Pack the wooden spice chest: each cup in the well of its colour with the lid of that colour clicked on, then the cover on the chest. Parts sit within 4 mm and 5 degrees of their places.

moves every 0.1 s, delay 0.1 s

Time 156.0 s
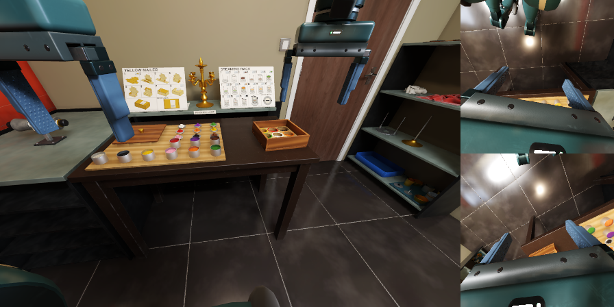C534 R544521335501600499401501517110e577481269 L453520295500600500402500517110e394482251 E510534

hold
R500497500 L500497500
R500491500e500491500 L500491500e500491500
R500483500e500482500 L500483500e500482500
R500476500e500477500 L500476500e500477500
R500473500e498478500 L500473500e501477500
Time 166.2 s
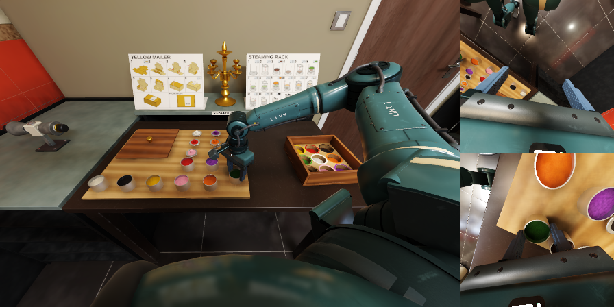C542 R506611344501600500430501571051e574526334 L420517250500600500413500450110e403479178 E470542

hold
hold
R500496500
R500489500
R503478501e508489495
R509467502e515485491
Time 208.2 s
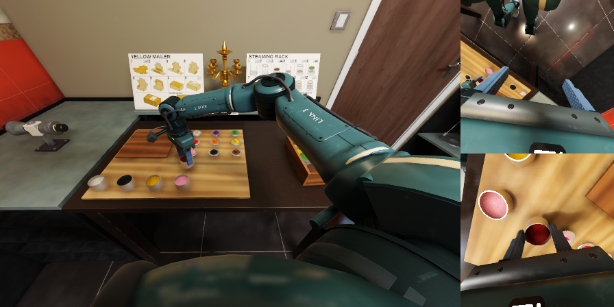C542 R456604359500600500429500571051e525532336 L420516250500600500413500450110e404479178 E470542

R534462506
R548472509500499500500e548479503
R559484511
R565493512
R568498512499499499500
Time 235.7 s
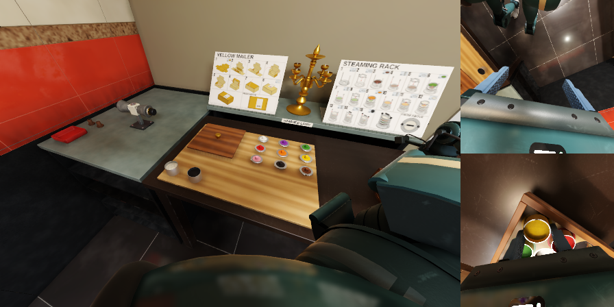C542 R645609331500600499587501549051e624546259 L420516250500600500413500450110e403479178 E470542

hold
hold
R500500500500500500510
R500500500500500500506
hold
hold
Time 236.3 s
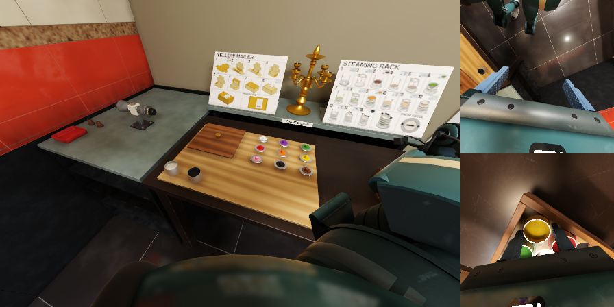C542 R645610331500600499587500549057e624547259 L420516250500600500413500450110e403479178 E470542

R500498500
R500491500
R500481500
R498471500e500496497
R492466501500501500500
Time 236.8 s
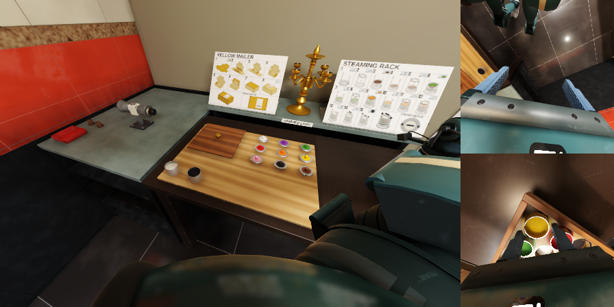C542 R645604331500600499587500549057e624545259 L420516250500600500413500450110e403479178 E470542

R480470502500505500500
R465479503500508500500
R449489504500511500500e500501499
R437496506500514500500e500503501
R432499507500515500500e500504509
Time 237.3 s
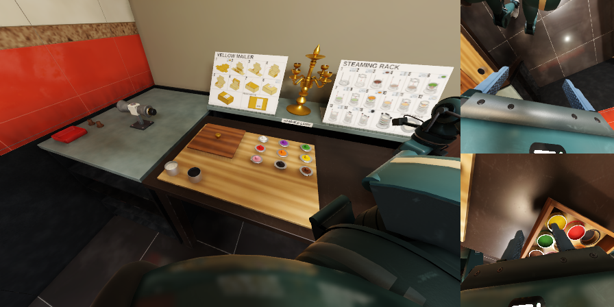C542 R627593332500600500593500537057e624543257 L420516250500600500413500450110e403479178 E470542

R430500507500516501500e500503516
R430501506500516501500e500500522
R430501506500516501500e499497530
R430500507500515501500e498497536
R429500507500515501500e494495546
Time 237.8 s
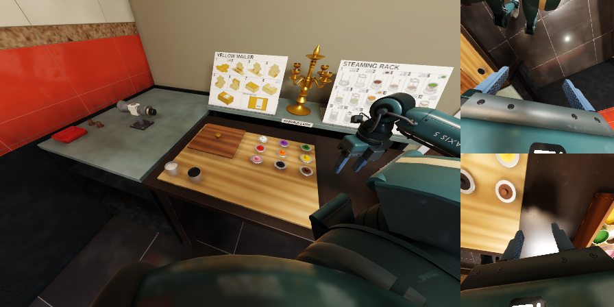C542 R590593335501600500600499509057e624544266 L420517250500600500413500450110e403479178 E470542

R429500507500516501500e490492552
R430500506500516501500e486489555
R430500506500516501500e479488559
R429500506500516501500
R430500507500516500500
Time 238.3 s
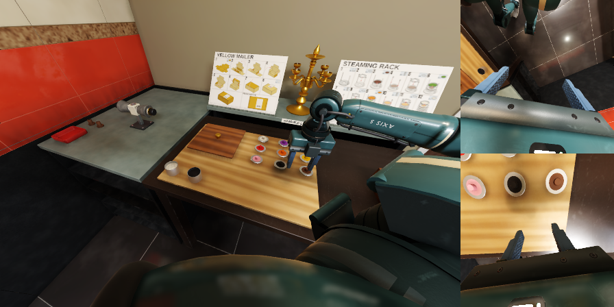C542 R553593338500600500598500481057e618539293 L420516250500600500413500450110e403479178 E470542

R430500506500516500500
R430499506500516501500
R430499506500516501500e445489549
R430500506500516501500e440489543
R430500506500516501500e436490536
